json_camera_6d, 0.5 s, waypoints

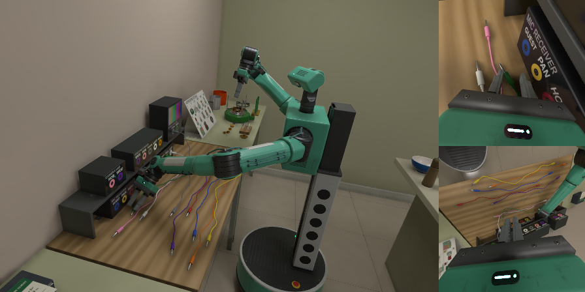R 88 -258 1377, -31 95 11, -21 5 -98, 5. L -376 260 1195, -51 83 -21, -76 -33 56, 37. Base. Camera 785, 8 -91 -42
{"right": {"position": [0.088, -0.258, 1.377], "rotation": [0.927, 0.323, -0.188, -0.214, 0.047, -0.976], "gripper": 0.005}, "left": {"position": [-0.376, 0.260, 1.195], "rotation": [-0.399, -0.445, -0.802, -0.761, -0.328, 0.560], "gripper": 0.037}, "base": [0.000, 0.000, 0.000]}

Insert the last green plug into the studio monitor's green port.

{"right": {"position": [0.087, -0.257, 1.377], "rotation": [0.929, 0.321, -0.183, -0.210, 0.051, -0.976], "gripper": 0.008}, "left": {"position": [-0.381, 0.264, 1.201], "rotation": [-0.398, -0.444, -0.803, -0.761, -0.329, 0.560], "gripper": 0.037}, "base": [0.000, 0.000, 0.000]}
